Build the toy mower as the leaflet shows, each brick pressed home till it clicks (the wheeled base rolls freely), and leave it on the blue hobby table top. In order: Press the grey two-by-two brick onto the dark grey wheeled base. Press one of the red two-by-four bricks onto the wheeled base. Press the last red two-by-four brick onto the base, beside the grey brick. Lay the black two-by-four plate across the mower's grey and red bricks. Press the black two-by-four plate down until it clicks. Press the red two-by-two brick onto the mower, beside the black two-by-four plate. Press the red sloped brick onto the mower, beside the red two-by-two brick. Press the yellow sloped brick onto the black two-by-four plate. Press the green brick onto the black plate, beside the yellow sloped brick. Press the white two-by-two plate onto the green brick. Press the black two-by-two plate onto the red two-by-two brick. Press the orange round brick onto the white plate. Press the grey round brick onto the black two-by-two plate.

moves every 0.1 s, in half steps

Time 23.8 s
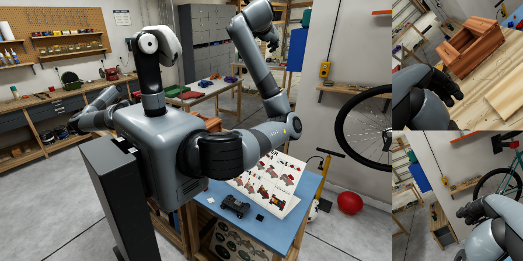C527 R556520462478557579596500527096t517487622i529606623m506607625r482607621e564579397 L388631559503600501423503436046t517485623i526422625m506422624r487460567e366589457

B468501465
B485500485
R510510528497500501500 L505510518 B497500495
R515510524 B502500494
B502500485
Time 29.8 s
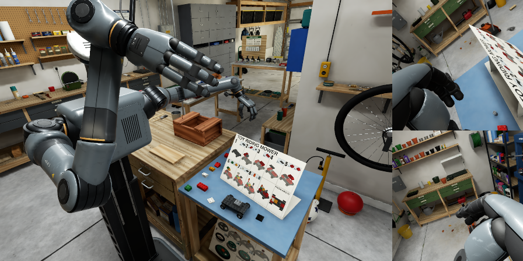C527 R497520357575557533541500409096t517487622i529606623m506607625r482607621e430578338 L568631537502600497426503567046t517485623i526422625m506422624r487460567e466589541

B476500508
B487500504
hold
R508506488
hold
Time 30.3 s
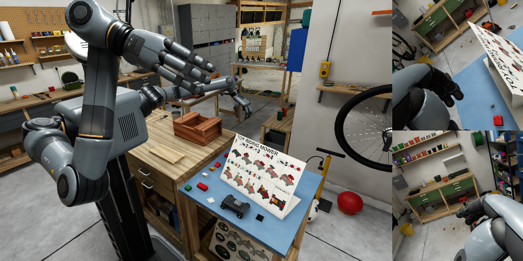C527 R495521360574557534542500409096t517487622i529606623m506607625r482607621e427579343 L564631541501600497425503566046t517485623i526422625m506422625r487460567e460590546

hold
R494496506
hold
hold
hold
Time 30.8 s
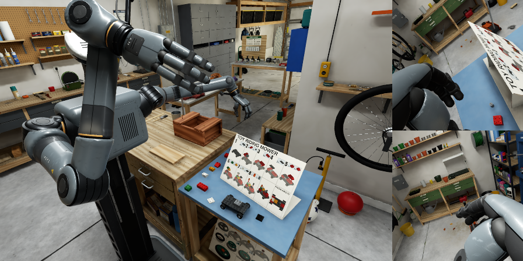C527 R495520361574557534542500409096t517487622i529606623m506607625r482607621e427579343 L563631542501600497425503566046t517485623i526422625m506422624r487460567e460589546

hold
L494532506500498500500t500505500i500495500m500495500
L483568515500496500500t500510500i501490500m500490500
L475598522502494501500t500515500i501485500m500485500
L477612523502492501500
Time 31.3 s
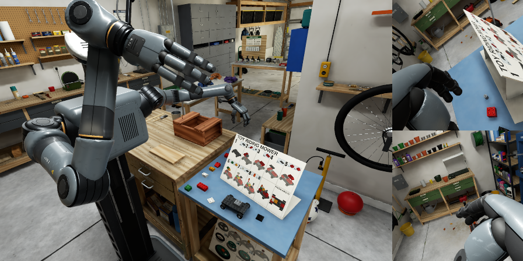C527 R495520360574557534542500409096t517487622i529606623m506607625r482607621e427579343 L560647545501600498423502564071t517496623i528409625m506409625r487460567e457594546

L478620522502490501500e483538489
L479622520503490499500e486538488
L477620520503490499500e491542484
L475620522502490501500
L477620520502490501500
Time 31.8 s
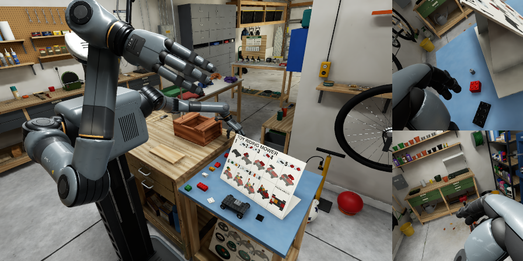C527 R495521360574557534542500409096t517487622i529606623m506607625r482607621e427579343 L555680551500600499417500556078t516501623i528406625m506406625r487460567e455606542

L478618519503492499500
L482606517503494499500
L488588511502494501500
L495550504
L497516501
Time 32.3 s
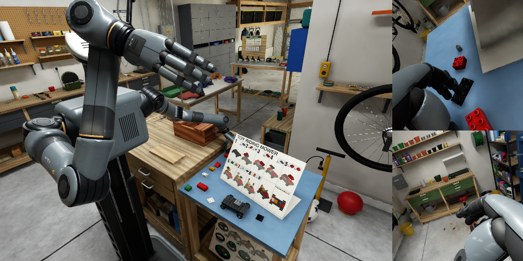C527 R495521360574557534542500409096t517487622i529606623m506607625r482607621e427579343 L551702553499600500415500552078t516501623i528406625m506406625r487460567e460616534

L499498502501500498500
hold
hold
L500500500
hold
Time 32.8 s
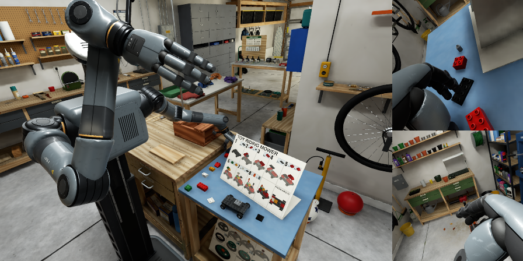C527 R495521360574557534542500409096t517487622i529606623m506607625r482607621e427579343 L551701554500600500415500552078t516501623i528406625m506406625r487460567e460616534

L493510500
L480528501
L477542502
L484546502
L494538498
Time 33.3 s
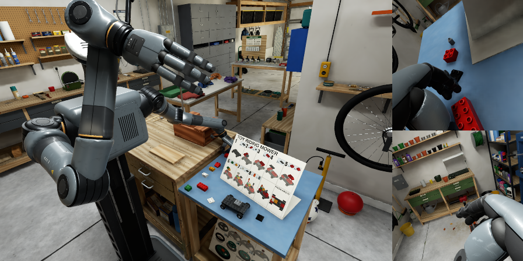C527 R495520360574557534542500409096t517487622i529606623m506607625r482607621e427579343 L547710554500600500414500552078t516501623i528406625m506406625r487460567e461619531

L498524499
L500512500
hold
hold
hold
